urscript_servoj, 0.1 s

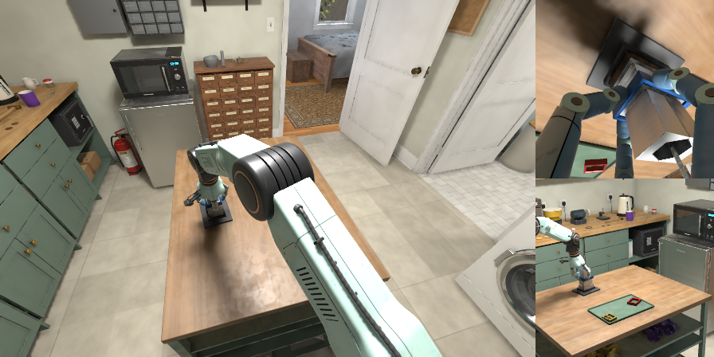R joints -20 53 63 -5 49 17, 651 231 92, 19 3 -98, 98 10 19, 40, tips 0 -5 145, 35 19 146, -35 19 146. Torso joints 318. Base. Head -15 41. Camera 50 188 718, 73 -20 -66, -26 -97 0
servoj([-0.3536, 0.9205, 1.1044, -0.0879, 0.8621, 0.2942])
rq_move(183)
set_thumb([0.000, -0.005, 0.145])
set_index([0.035, 0.019, 0.146])
set_middle([-0.035, 0.019, 0.146])
set_torso([0.318])
set_base([0.000, 0.000, 0.0000])
set_head([-0.2642, 0.7192])

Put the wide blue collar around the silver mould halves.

servoj([-0.3530, 0.9462, 1.1113, -0.0906, 0.8281, 0.2975])
rq_move(210)
set_thumb([0.000, -0.001, 0.143])
set_index([0.016, 0.013, 0.140])
set_middle([-0.016, 0.013, 0.141])
set_base([0.000, 0.000, 0.0001])
